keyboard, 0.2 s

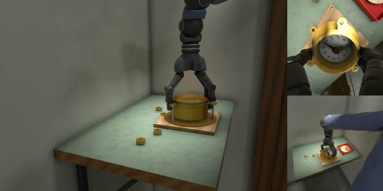R 156 211 733, 0 100 0, 98 0 19, 119, tips 0 -71 177, 15 71 178, -15 70 178. Base. Camera 279, -1 23 97, 100 3 0

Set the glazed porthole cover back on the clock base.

> f5 x15
